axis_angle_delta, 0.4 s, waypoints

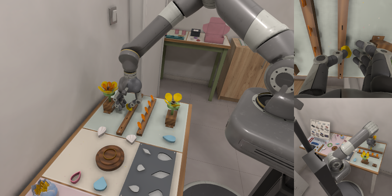R 629 46 46, 0 0 -100, 93 37 0, 16, tips 0 2 167, 30 46 178, 0 42 178, -30 46 178. Camera 138 591 602, 48 -67 -57, -80 -60 5

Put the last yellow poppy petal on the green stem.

position: 0.0 0.0 0.0; gripper: 0.0; thumb: 0.0 0.8 -0.5; index: 0.0 0.1 0.0; middle: 0.0 -2.1 -0.3; ring: 0.0 0.1 0.0
